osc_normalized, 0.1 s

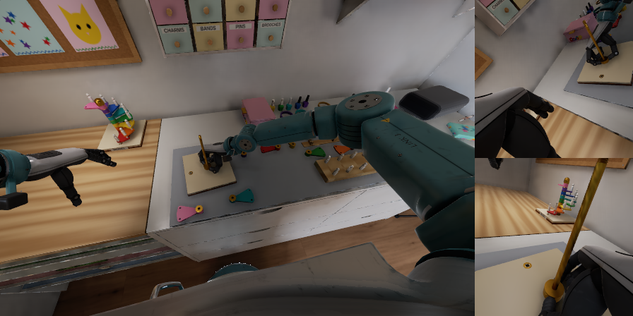R 501 25 22, -24 38 -89, 80 60 5, 11, tips 17 28 106, 18 65 108, 6 44 64. L 415 304 171, 0 0 -100, -91 42 0, 96, tips 15 12 123, 21 -106 124, 4 -106 125. Base. Head -12 52. Camera 130 -16 538, 60 -13 -79, -21 -98 0

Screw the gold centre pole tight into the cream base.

[-0.008, 0.002, 0.000, 0.002, 0.004, -0.077, 1.00, 0.000, 0.000, 0.000, 0.000, 0.000, 0.000, 0.000, 0.000, 0.000, 0.000, 0.000, 0.000, 0.000, 0.000, 0.000, -1.00, 0.000, 0.000, 0.000, 0.000, 0.000, 0.000, 0.000, 0.000, 0.000, 0.000, 0.000, 0.000, 0.000, 0.000]
